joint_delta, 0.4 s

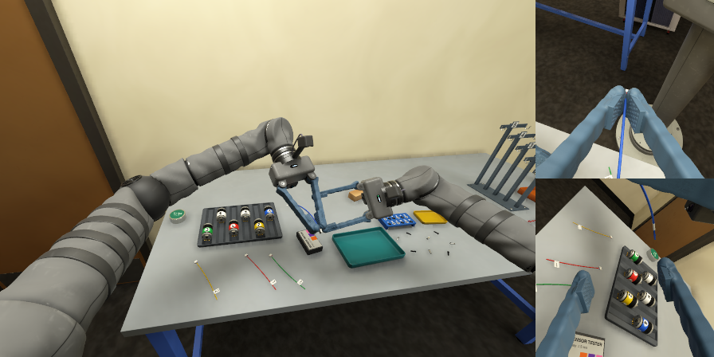R joints 77 30 -78 71 -58 82 21, 573 18 218, -27 90 -34, 45 43 78, 73. L joints 81 27 -69 77 -85 123 -125, 458 26 270, -65 -56 -51, -63 78 -5, 0. Camera 106 26 599, 81 25 -53, 30 -96 0

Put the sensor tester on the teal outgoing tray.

R578424417402391610367507 L493515515538510486531500
